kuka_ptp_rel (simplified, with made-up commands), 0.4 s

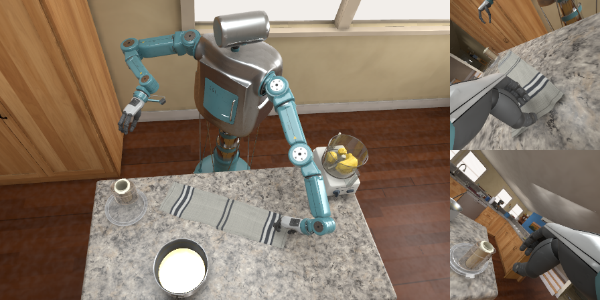R joints 71 56 -74 127 12 -61 74, 538 -169 261, 58 12 -81, 79 16 59, 29, tips 15 25 125, 21 69 126, 4 69 125. L joints 66 57 -97 13 150 -91 -128, 380 582 30, 2 -3 -100, -28 96 -3, 30, tips 15 -25 124, 21 -69 125, 4 -69 125. Torso joints 415. Camera 975 607 1289, -49 -31 -81, -61 79 7

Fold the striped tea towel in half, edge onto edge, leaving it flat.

R: PTP_REL {A1 0.08, A2 0.01, A3 0.03, A4 0.00, A5 0.11, A6 -0.01, A7 -0.04}
R: GRIP(29.6)
L: PTP_REL {A1 -0.50, A2 -3.73, A3 -2.77, A4 -7.60, A5 3.11, A6 -3.13, A7 -2.27}
